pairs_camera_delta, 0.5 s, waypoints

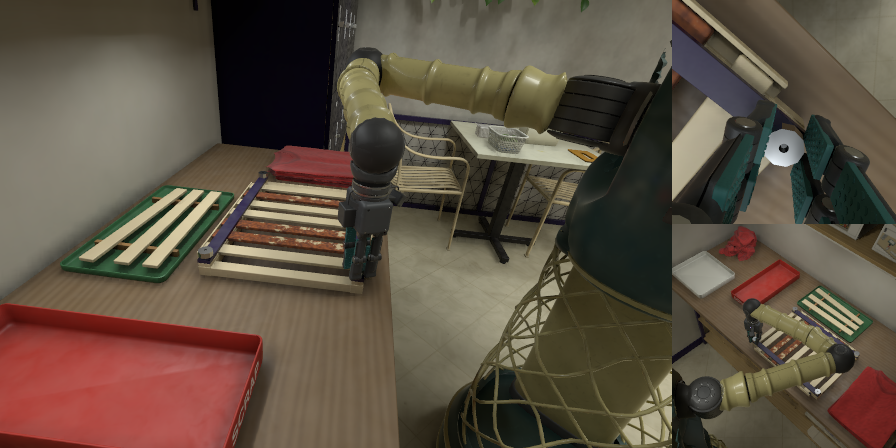R 45 76 674, -8 86 50, 33 49 -80, 24. Base. Camera 457, 8 -87 -49

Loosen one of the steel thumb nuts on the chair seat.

position x=+0 y=+1 z=+0 rotation rx=+3.6 ry=-38.8 rz=-21.8 grip=+11 | base forward=+0 left=+0 turn_left=+0.0
